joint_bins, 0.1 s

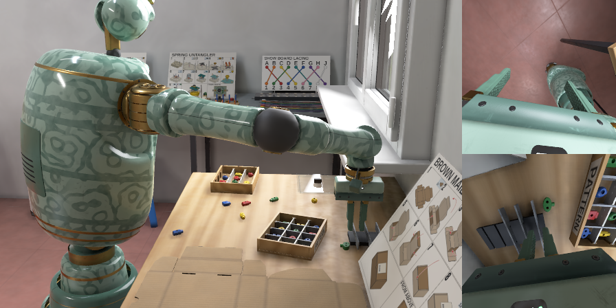R joints 100 71 -104 82 -114 88 115, 499 -507 40, -1 0 -100, -76 65 0, 16. L joints 107 94 -94 132 126 -110 73, 347 402 132, 0 0 -100, 0 -100 0, 110. Torso joints 242. Base. Camera -402 -1282 574, 54 79 -29, 82 -57 -1

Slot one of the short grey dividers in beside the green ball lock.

127 128 128 127 128 127 128 38 128 128 128 128 128 128 128 255 128 128 128 128
